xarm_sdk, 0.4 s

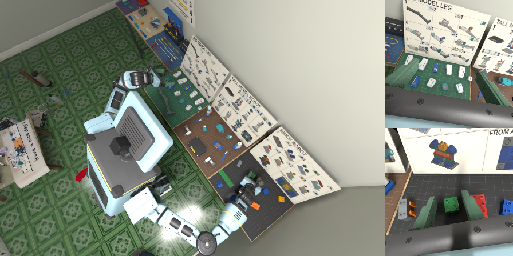R 660 -488 63, 74 20 -64, 27 -96 0, 48. L 555 301 322, 82 -1 -58, -1 -100 0, 110. Base. Camera 313 -361 1223, 18 30 -94, 81 -58 -4
right.set_servo_cartesian([660.1, -488.3, 63.2, 180.0, -49.9, 15.4])
right.set_gripper_position(373)
left.set_servo_cartesian([555.3, 300.9, 322.2, 179.7, -54.9, -0.2])
left.set_gripper_position(850)
base.move(0.0, 0.0, 0.0)

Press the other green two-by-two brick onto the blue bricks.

right.set_servo_cartesian([665.0, -486.5, 27.7, 180.0, -49.8, 15.3])
left.set_servo_cartesian([555.4, 300.9, 322.1, 179.7, -54.8, -0.2])
base.move(0.0, -0.1, 0.0)
